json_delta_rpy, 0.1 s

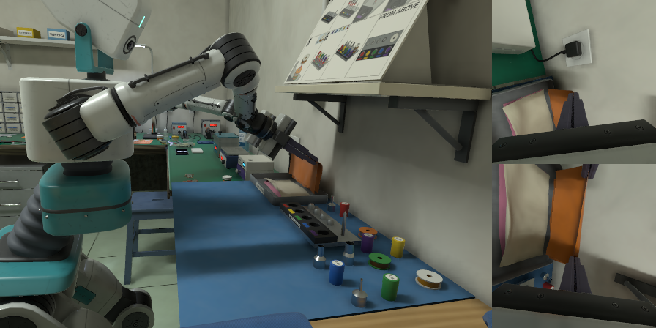R 674 -42 132, 85 -13 -52, 51 -7 86, 2. L 702 150 132, 85 -12 -52, 51 -7 85, 2. Base. Camera 111 -880 326, 37 91 -21, 93 -37 4

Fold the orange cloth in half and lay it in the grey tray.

{"right": {"grip": 0.02}}
